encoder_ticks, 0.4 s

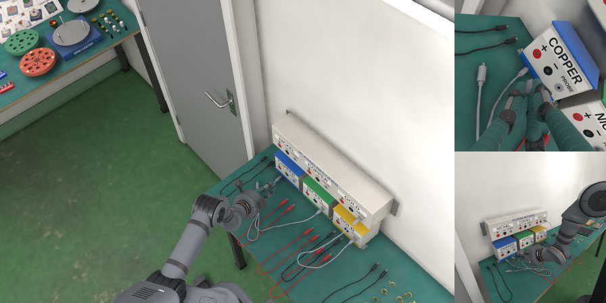R joints -36 98 84 82 27 -56 102, 442 -491 860, 26 -84 -47, 14 -45 88, 13. Torso joints 845. Base. Camera -430 100 2564, 53 -27 -80, -60 -79 -14
1635,3168,3003,2984,2358,1408,3208,13,845,0,0,2048

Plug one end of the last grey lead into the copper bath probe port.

1683,3061,3004,2937,2646,1425,3093,0,845,0,0,2048
